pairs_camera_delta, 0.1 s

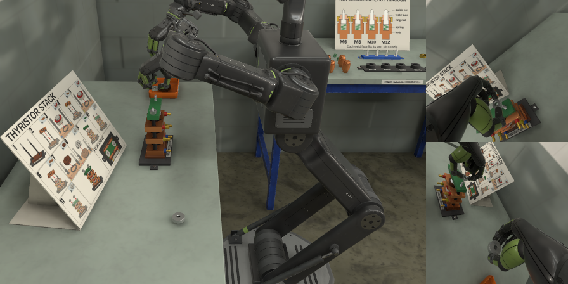R -185 -310 1553, -6 83 55, -79 30 -54, 25, tips 15 25 125, 21 66 126, 4 65 126, -12 59 122, -27 61 110. L -186 -164 1356, 0 85 52, 100 -2 3, 8, tips 18 -30 107, 18 -62 108, 6 -45 63, -10 -43 56, -22 -42 51. Base. Camera 755, 2 -86 -51

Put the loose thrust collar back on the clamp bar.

R: position x=+0 y=+0 z=+0 grip=-15 thumb thumb_x=+3 thumb_y=+28 thumb_z=-9 index index_x=-1 index_y=-21 index_z=-8 middle middle_x=+1 middle_y=-7 middle_z=-3 ring ring_x=+0 ring_y=+1 ring_z=+0 little little_x=-1 little_y=+1 little_z=+0 | L: position x=+1 y=+10 z=+6 rotation rx=-0.3 ry=+0.1 rz=-0.4 grip=-8 thumb thumb_x=-1 thumb_y=-2 thumb_z=-2 index index_x=+1 index_y=+6 index_z=-3 middle middle_x=+0 middle_y=+0 middle_z=+0 ring ring_x=+0 ring_y=+0 ring_z=+0 little little_x=+0 little_y=+0 little_z=+0 | base forward=+0 left=+0 turn_left=+0.0
